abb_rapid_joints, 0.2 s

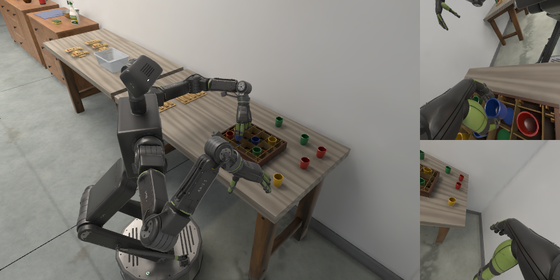R joints -13 86 58 115 91 -98 22, 349 -431 292, 0 0 -100, 100 0 0, 96, tips 15 -12 123, 21 106 124, 4 106 125, -13 107 122, -28 104 102. L joints 83 35 -75 79 115 -82 -62, 496 104 117, 0 0 -100, 26 97 0, 37, tips 15 -19 124, 24 -72 125, 6 -71 125, -10 -42 57, -22 -41 52. Torso joints 337. Base. Camera 88 -1054 1012, 17 77 -62, 98 -22 0
T_ROB_R: MoveAbsJ [-13.0,86.0,58.1,115.5,91.2,-98.3,22.4], vmax, fine, tool0;
T_ROB_R: g_MoveTo 96.0;
T_ROB_R: Set_thumb [14.9,-12.0,123.1];
T_ROB_R: Set_index [21.1,105.6,124.2];
T_ROB_R: Set_middle [3.9,106.3,125.3];
T_ROB_R: Set_ring [-12.5,106.7,121.6];
T_ROB_R: Set_little [-28.1,104.4,102.2];
T_ROB_L: MoveAbsJ [82.7,34.7,-74.6,78.8,114.6,-81.9,-62.0], vmax, fine, tool0;
T_ROB_L: g_MoveTo 37.3;
T_ROB_L: Set_thumb [15.3,-19.0,124.5];
T_ROB_L: Set_index [24.2,-71.7,125.4];
T_ROB_L: Set_middle [6.3,-70.9,125.0];
T_ROB_L: Set_ring [-10.4,-42.4,57.2];
T_ROB_L: Set_little [-21.9,-41.4,52.1];
Set_torso [337.3];
Set_base [0.0,0.0,0.0];

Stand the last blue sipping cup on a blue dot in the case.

T_ROB_L: MoveAbsJ [82.6,34.7,-74.8,78.7,114.3,-81.9,-62.2], vmax, fine, tool0;
T_ROB_L: g_MoveTo 22.4;
T_ROB_L: Set_thumb [17.2,-27.0,123.5];
T_ROB_L: Set_index [23.7,-68.4,124.9];
T_ROB_L: Set_middle [6.2,-67.3,124.4];
T_ROB_L: Set_ring [-10.1,-41.8,57.4];
T_ROB_L: Set_little [-21.3,-40.6,52.8];
